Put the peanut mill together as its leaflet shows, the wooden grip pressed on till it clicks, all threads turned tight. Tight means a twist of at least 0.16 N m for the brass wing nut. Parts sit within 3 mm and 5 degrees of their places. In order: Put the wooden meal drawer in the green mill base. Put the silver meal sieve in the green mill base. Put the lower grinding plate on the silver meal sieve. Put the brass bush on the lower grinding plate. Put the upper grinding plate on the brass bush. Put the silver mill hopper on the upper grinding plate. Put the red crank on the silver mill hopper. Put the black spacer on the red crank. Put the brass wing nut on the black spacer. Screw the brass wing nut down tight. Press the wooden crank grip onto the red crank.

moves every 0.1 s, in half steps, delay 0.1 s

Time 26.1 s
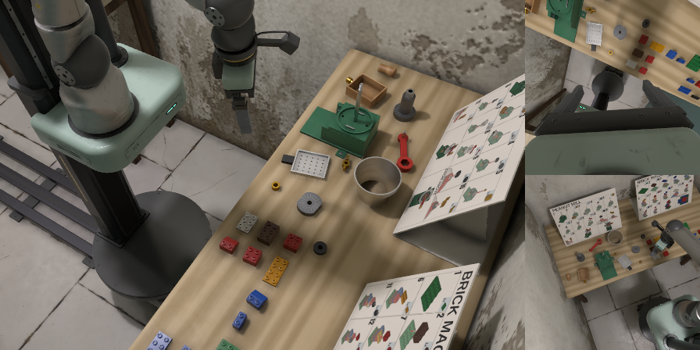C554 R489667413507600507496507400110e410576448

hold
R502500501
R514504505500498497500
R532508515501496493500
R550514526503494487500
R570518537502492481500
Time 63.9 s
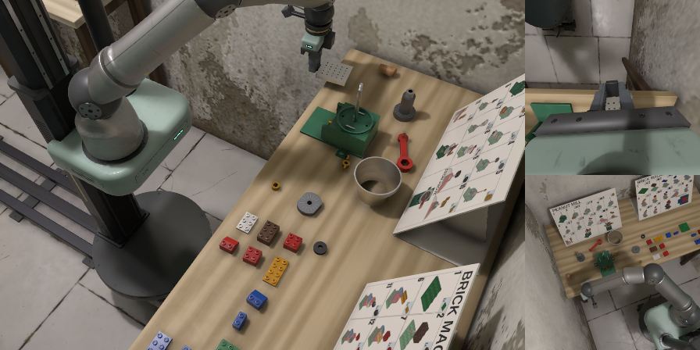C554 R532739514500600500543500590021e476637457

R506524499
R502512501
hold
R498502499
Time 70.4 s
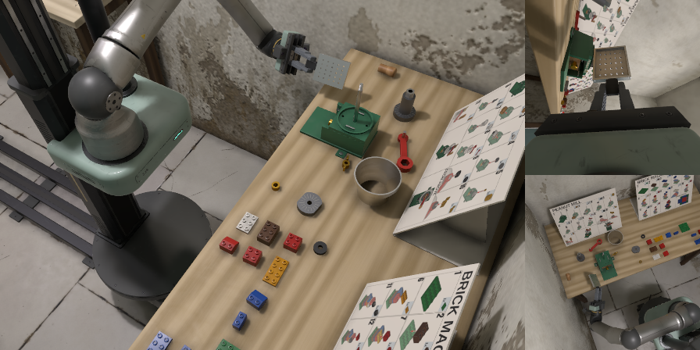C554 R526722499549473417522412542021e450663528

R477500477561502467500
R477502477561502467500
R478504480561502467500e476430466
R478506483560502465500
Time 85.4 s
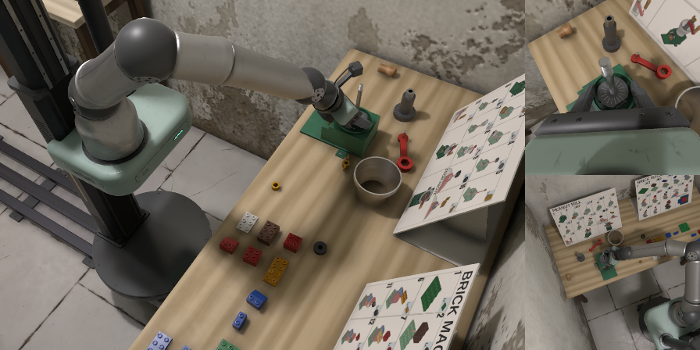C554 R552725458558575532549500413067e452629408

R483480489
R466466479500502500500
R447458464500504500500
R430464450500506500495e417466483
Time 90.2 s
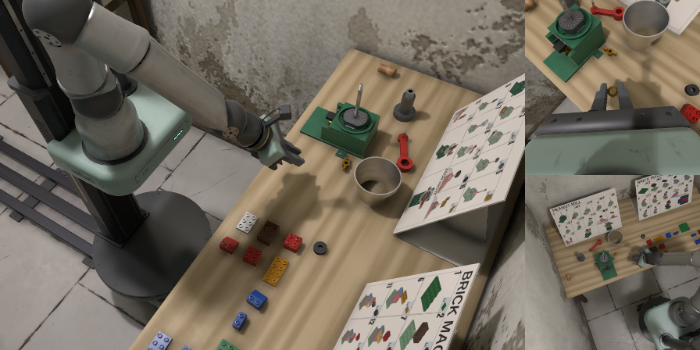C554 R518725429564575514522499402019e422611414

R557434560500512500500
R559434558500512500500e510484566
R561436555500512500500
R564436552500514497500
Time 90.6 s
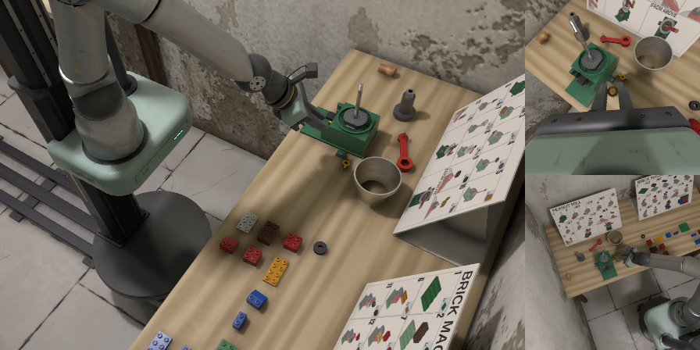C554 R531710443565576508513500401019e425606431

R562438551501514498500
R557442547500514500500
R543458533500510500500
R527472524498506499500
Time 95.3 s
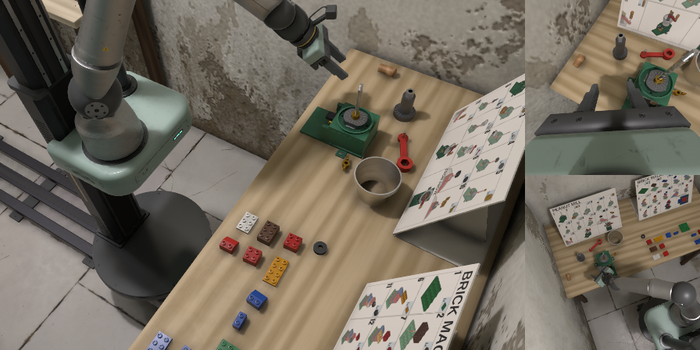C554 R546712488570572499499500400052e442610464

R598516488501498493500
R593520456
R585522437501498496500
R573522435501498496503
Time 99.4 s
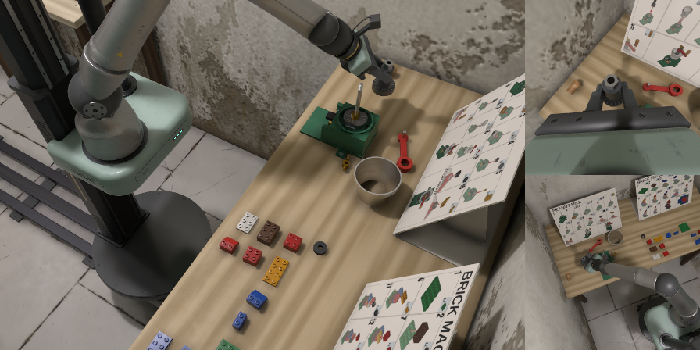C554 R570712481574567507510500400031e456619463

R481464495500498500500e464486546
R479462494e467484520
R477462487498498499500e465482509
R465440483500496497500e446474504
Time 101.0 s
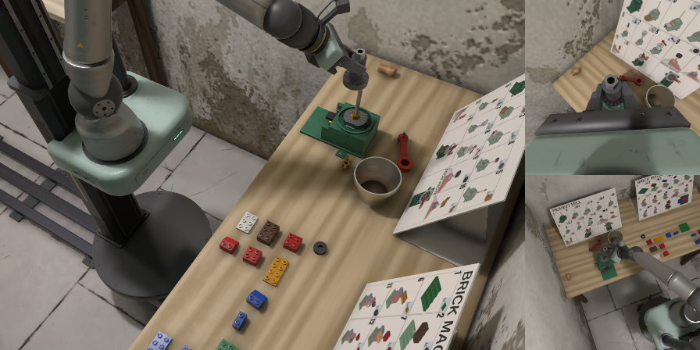C554 R548683457572567517523500403031e425604460

hold
hold
R512502504
R525508507
R521518506
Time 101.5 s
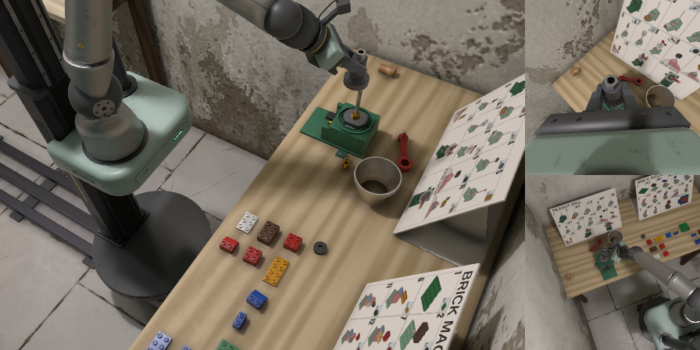C554 R549683457572567517523500403031e426605461

R507524501
R500528497
R500534500
R497548500
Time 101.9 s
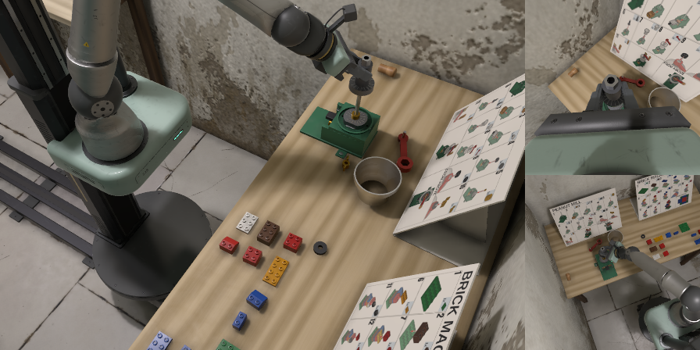C554 R552689457572567517523500403031e431606462

R497564500e534512509
R497572500e543518513
R497570500500498500500
R497554500
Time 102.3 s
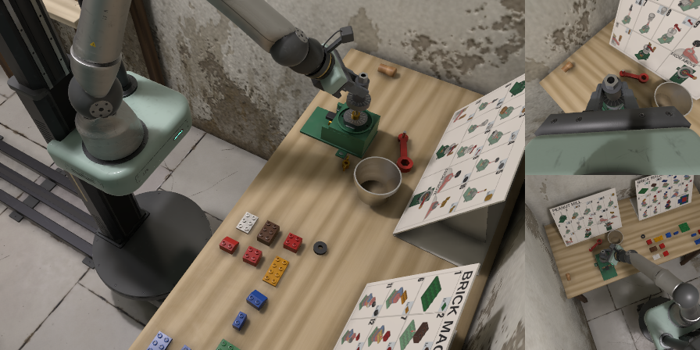C554 R551703458572567517524500403031e439609464

R499536502
R498518499
R498510499
hold
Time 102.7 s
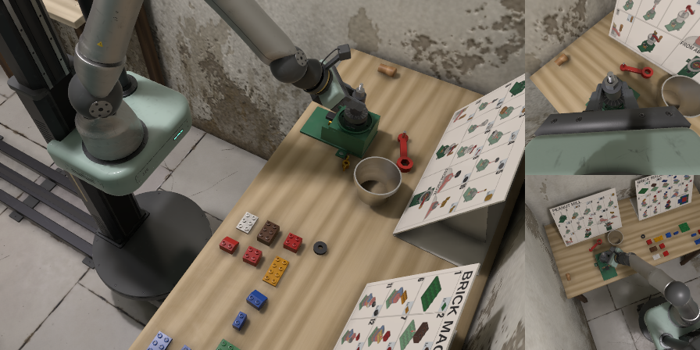C554 R551713458572567518524500403031e445612466

R499498502
hold
hold
R500500500500500500515
hold
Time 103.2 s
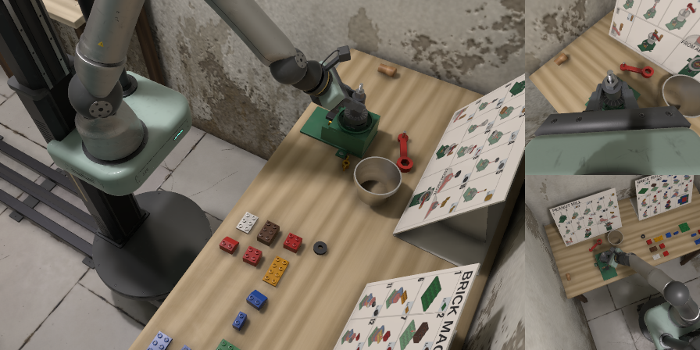C554 R551713458572567518524500403031e445613466

hold
hold
R496498499
R487490497
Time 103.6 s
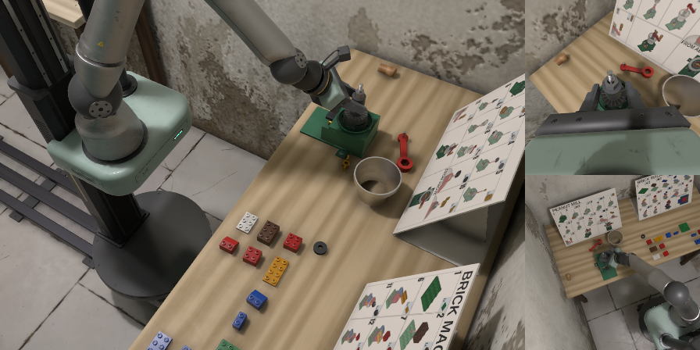C554 R551713458572567518524500403046e445613466

R476476492
R468460480
R469454465500500500519
R487468442500502500500
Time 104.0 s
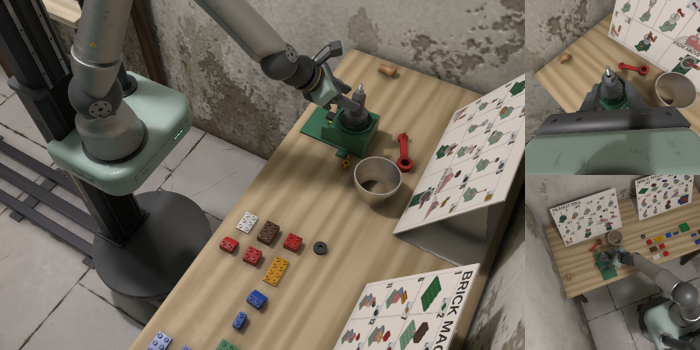C554 R546706454572567518524500403046e438609463

R507490422500506500540
R519510411502512501500
R518526405500520503516
R517536412499538504500e541520509
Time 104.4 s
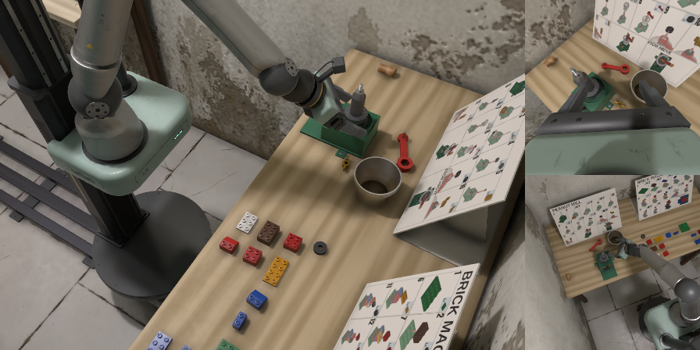C554 R547705437573567513517500402109e439609458

R512540426499556504500
R506538446499560504500
R503534460499556504500
R506526476500538503500
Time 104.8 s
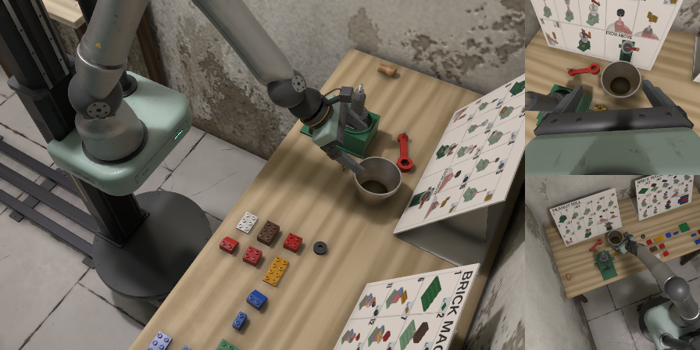C554 R549714421570570484478500402110e447613462

R508520486499520502500
R507512491499510502500
R507506501
R504502498
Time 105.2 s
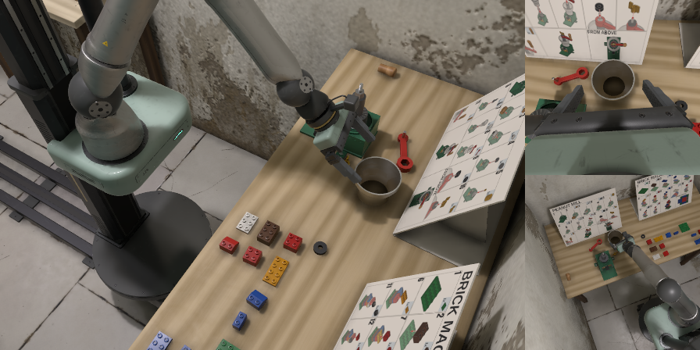C554 R551718419566571474464499407110e452617467

hold
hold
hold
hold
R508512496
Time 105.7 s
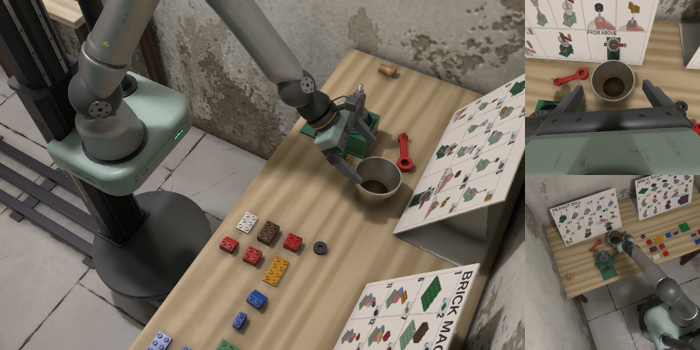C554 R551718419566571474464499407110e453617467

R521524493
R533534487
R537538485
R530532488
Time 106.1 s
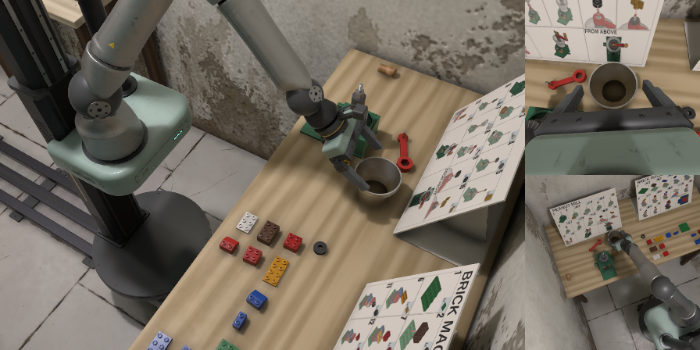C554 R557724417566571474464499407110e459622467

R519520492
R511512496
R508506499
R503502500
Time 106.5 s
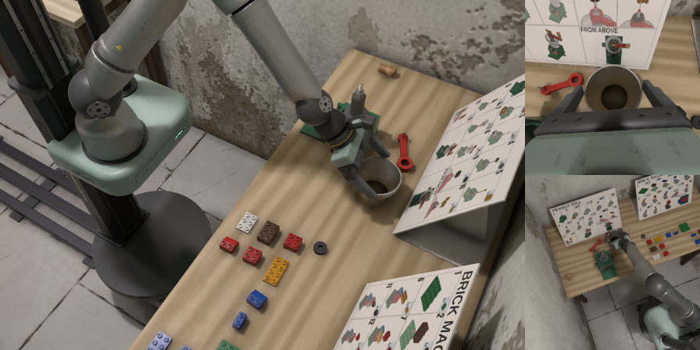C554 R561728415566571474464499407110e465627467

hold
hold
hold
R500500500500500500460
R500500500500500500460
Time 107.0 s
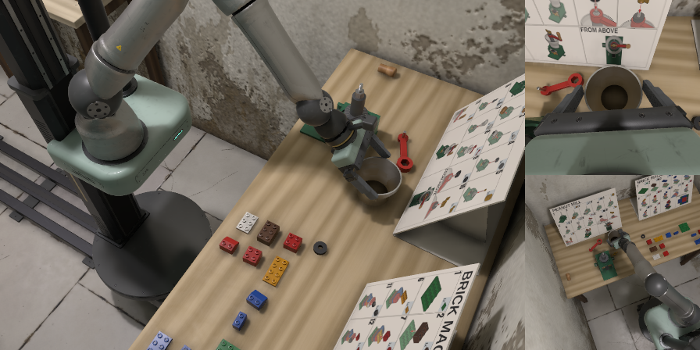C554 R561729415566571474464499407110e465627467

R500500500500500500460
R500500500500500500490
R500496500500500500490
R500482500500500500490
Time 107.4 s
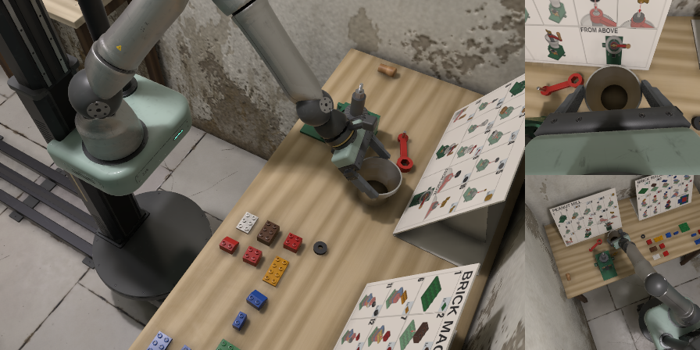C554 R561729415566571474464500407104e465627467

R499464502
R497444508
R496432515
R497420518
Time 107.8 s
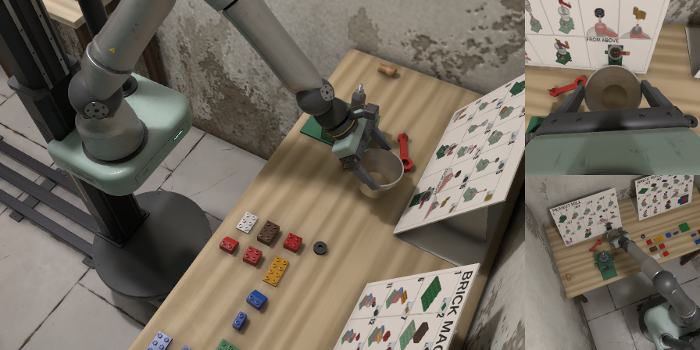C554 R561719416566571474464499407104e460621461

R497412520
R494406528
R491408541
R489412550
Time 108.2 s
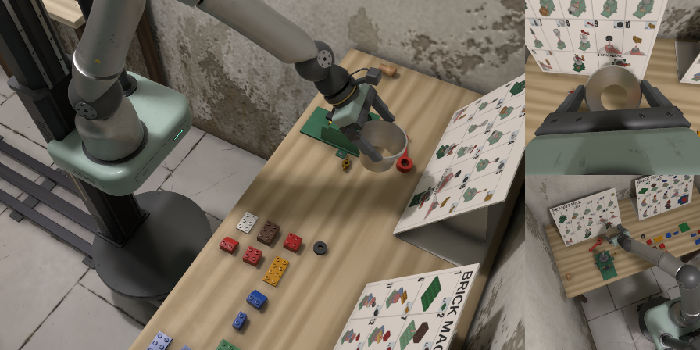C554 R559700421566571474463499407104e445612444

R487418559
R486426570
R483438581
R481452586
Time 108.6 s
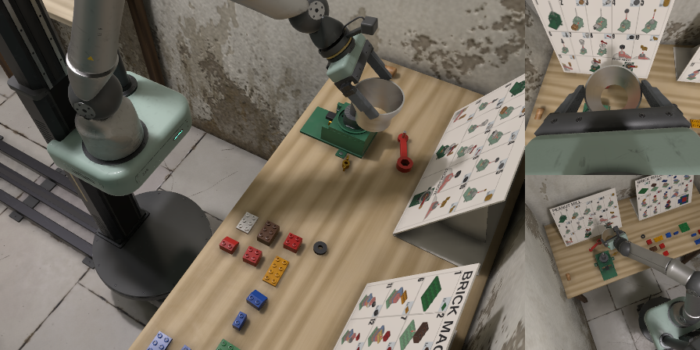C554 R556682436566571474464499407104e434607446

R480470588
R481486579
R486498557
R493508535
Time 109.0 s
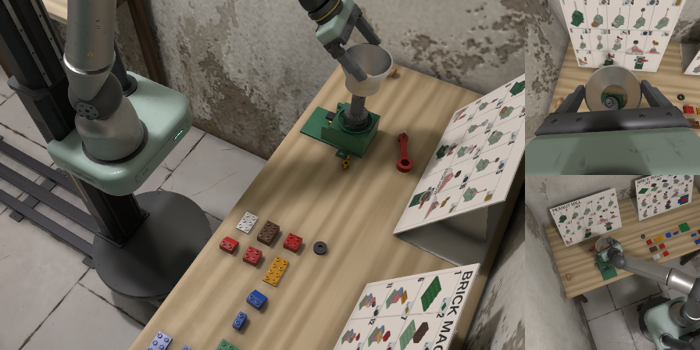C554 R551676454566571474464499407104e429605452

R497508518
R498506509
hold
R500500500
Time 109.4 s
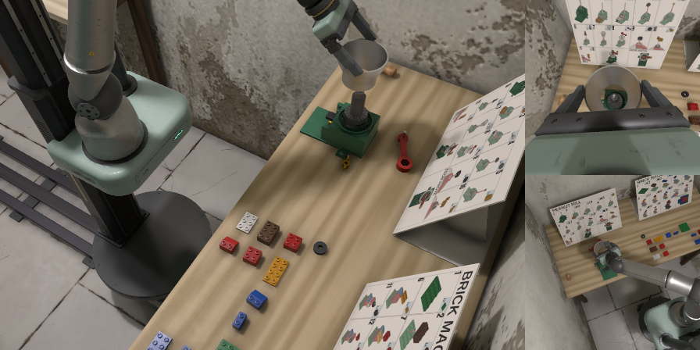C554 R551678457566571474464500407104e429605453

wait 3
R507512498
R511530496
R508554496
R503572500
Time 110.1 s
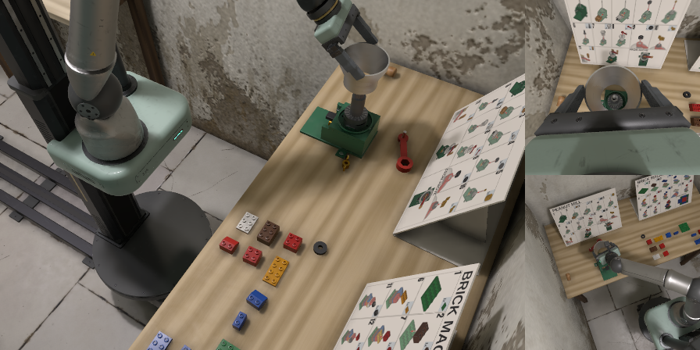C554 R552681457566571474464499407104e432606453

R500580500
R499580502
R499576502
R500570500e534516519
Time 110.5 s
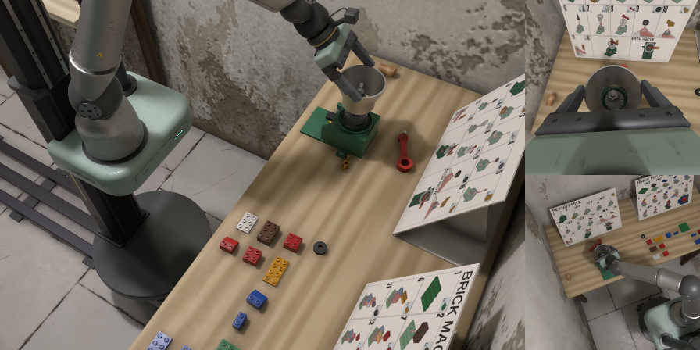C554 R552698457566571474464500407104e439609454

R498552499
R499534502
R498520499
R500510500
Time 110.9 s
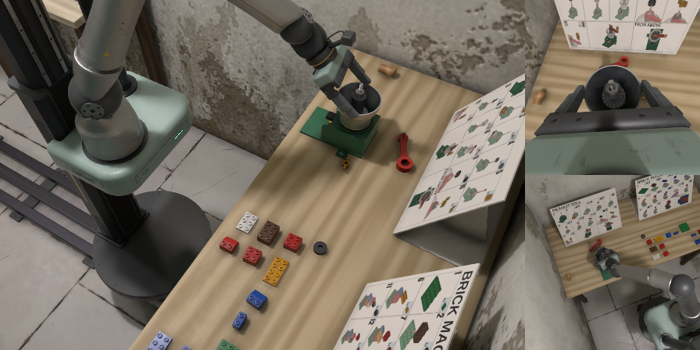C554 R552711457566571474464500407104e445612457

R500504500
hold
hold
R500500500500500500510
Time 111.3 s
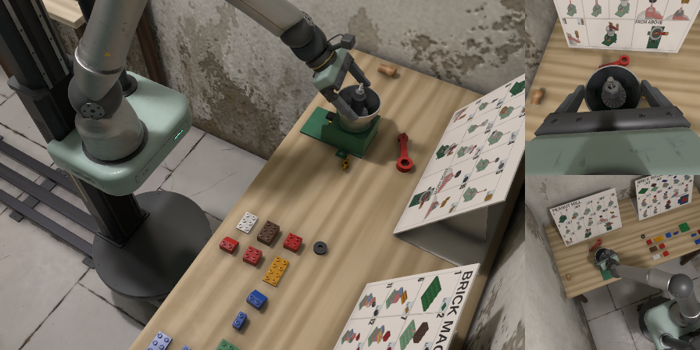C554 R552712457566571474464500407104e446612457

hold
hold
hold
R493494502
R482482507
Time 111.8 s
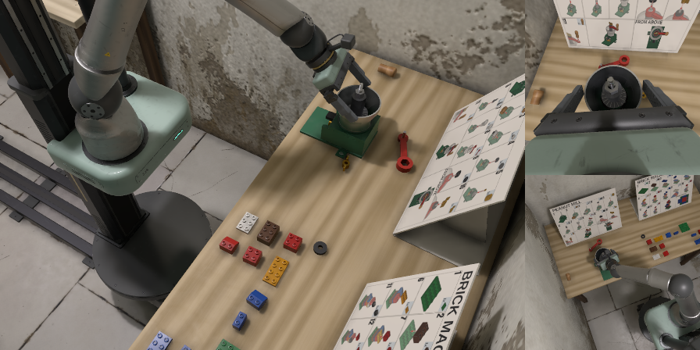C554 R552712457566571474464500407110e446612457

R478462506500506503500
R480444500504514508500
R499446489508522516494
R526464472511530521500
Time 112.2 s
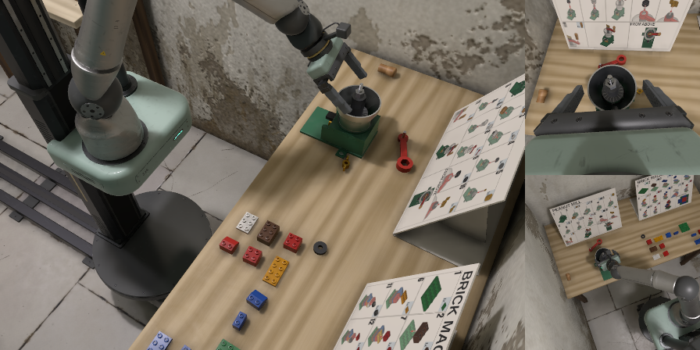C554 R548704457563573472459500409110e440609456

R549496462516536525483
R562528457519538525500
R567550453518536522483
R566560455518534519500
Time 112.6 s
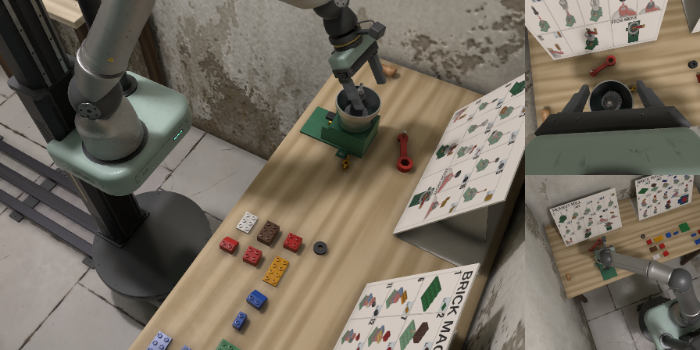C554 R558702450540586467437500423087e453616451

R563562458518534516488
R563566461521536516500e592602460
R555564465522534514500e583610448
R547558468521534512500e568612452
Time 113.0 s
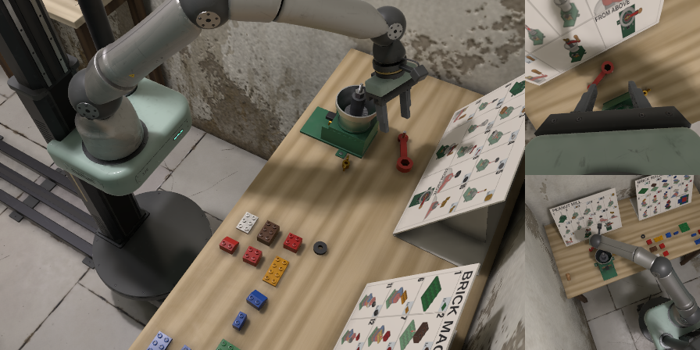C554 R572716441518594473418499442058e475636444

R534548479517528508500e550596465
R519538485510516503500e529558482
R508524493506506499500e513526490
R504512498503502500500
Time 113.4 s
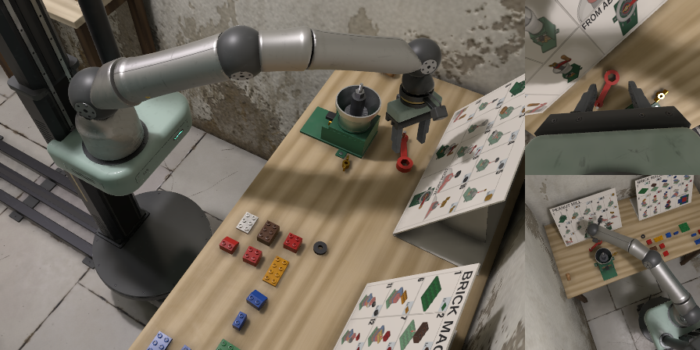C554 R579728435506598483408499460058e486656437

R503506500
R502502501
hold
hold
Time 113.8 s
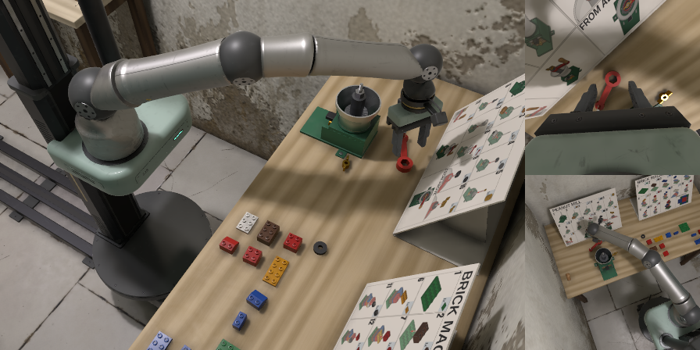C554 R580730435506599484408500461058e487658436

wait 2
R501514498
R501532496
R502548494
R502556494
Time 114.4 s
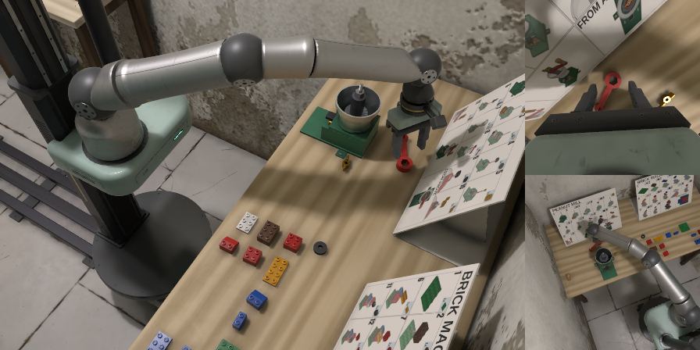C554 R580733435506599484408500461058e488660435

R501546496
R500530497
R501516498
R503510500
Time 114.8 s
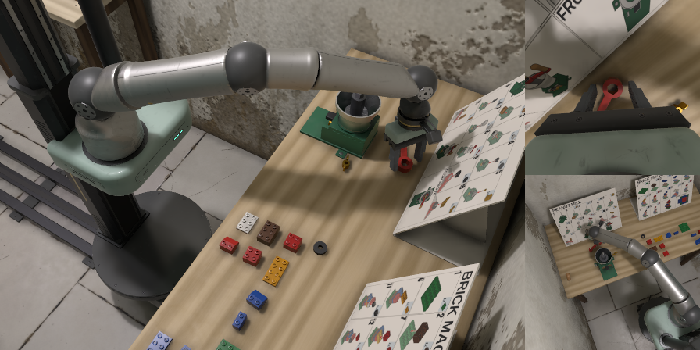C554 R580743434506599484408500461058e489664434

R500504500
hold
R500500500
hold
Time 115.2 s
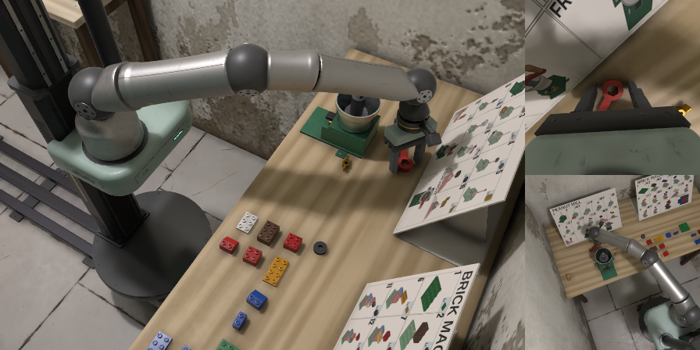C554 R580744433506599484408500461058e489664434

R500500500500500500460
R500500500500500500460
R500500500500500500460
R500500500500500500490
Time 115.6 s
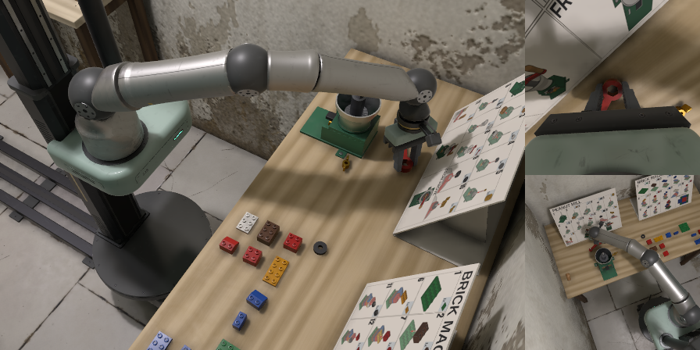C554 R580744433506599484408500461034e489664434

R500496500500500500490
R502480501500500500490
R499458504500496500500
R497430513500482500500
R498408522500466500500
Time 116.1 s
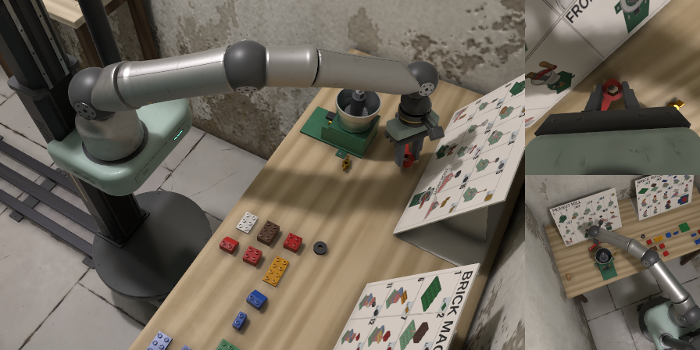C554 R580738434507598484409500458034e489662435

R499398527500458500500
R498396532500454500500
R495396532500448500500
R493398532500444500500
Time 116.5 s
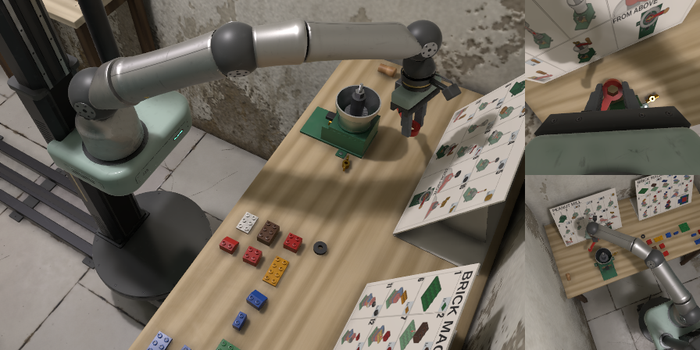C554 R580715441512598487429500430034e484652435

R487408533500436500500
R481420534500428500500
R475438529502426501500
R470456525502426501500e472466481
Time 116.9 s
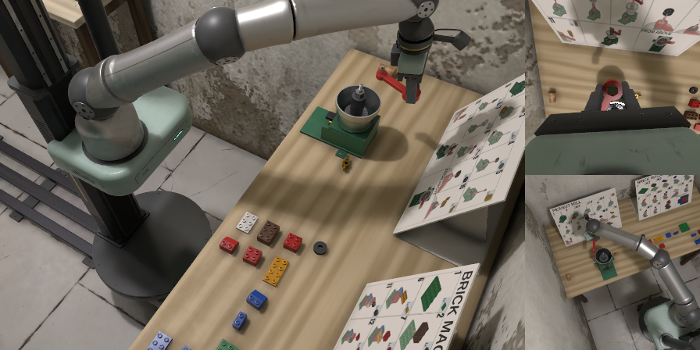C554 R577695448517598494473499404034e479644435

R467474523500424500500
R464484520500424500500
R463494512502424501500
R464496507502424501500
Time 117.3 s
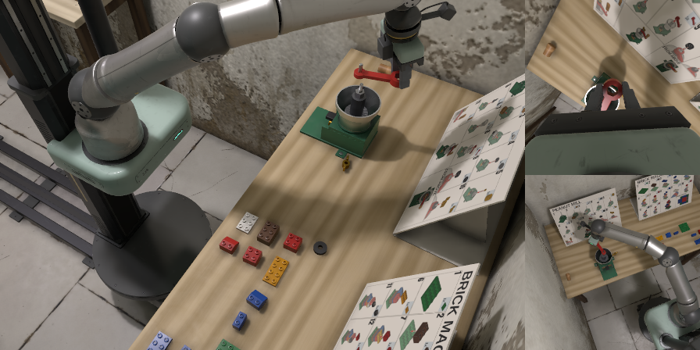C554 R569690453517598505530499405034e472637429

R462500501500424500500
R460504497500424500500
R460506489502424501500
R461510485500424503500
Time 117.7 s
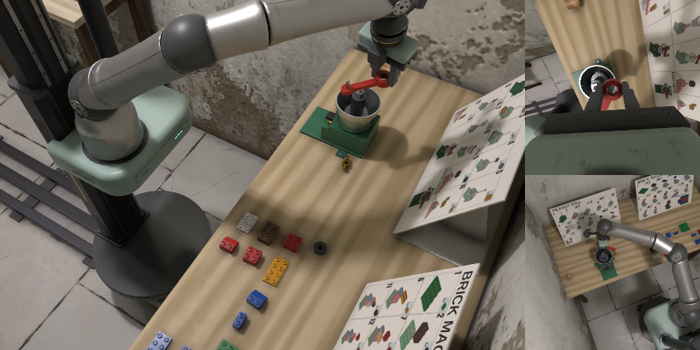C554 R560690453512598513578499438034e467636420

R463512479500428500500
R466510479500434500500
R473508482500452500500
R484506488499470502500
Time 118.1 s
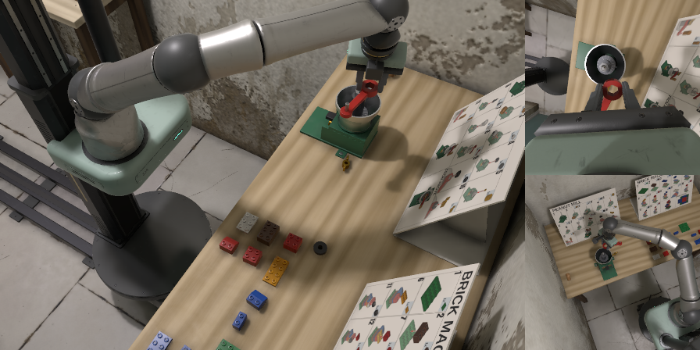C554 R552693448503598517599499485034e465639411

R491504493499482502500
R497504498500490500500
R498502499
hold
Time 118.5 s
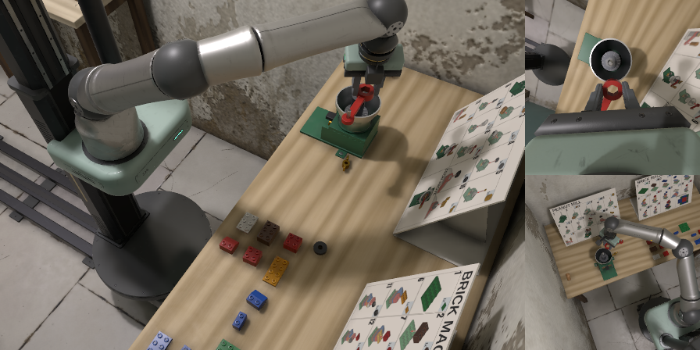C554 R551694447501598517600499498034e464640409

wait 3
R501500516
R499502534
R500504548
R500506548497500500500
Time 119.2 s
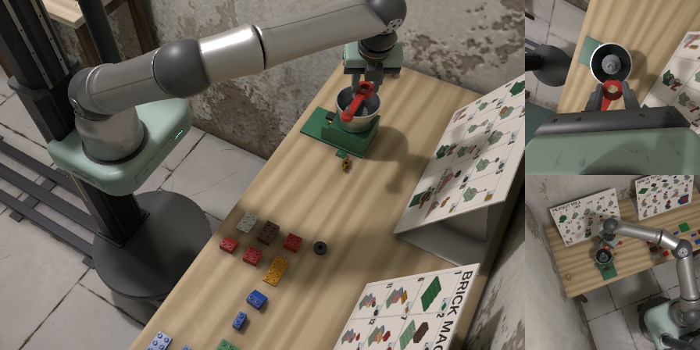C554 R551694450501598517600499498034e465639410

R500520536492500501500
R500530520484502501500
R501530508484502501500
R500524503487500500500
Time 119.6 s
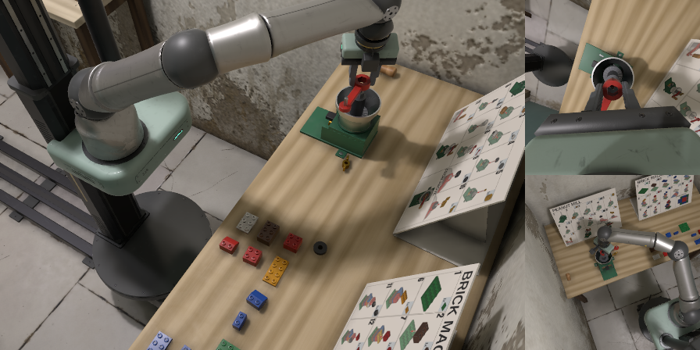C554 R551698458501599511600500497034e468639415

R500516500
R500510500
R500506497
R499504494
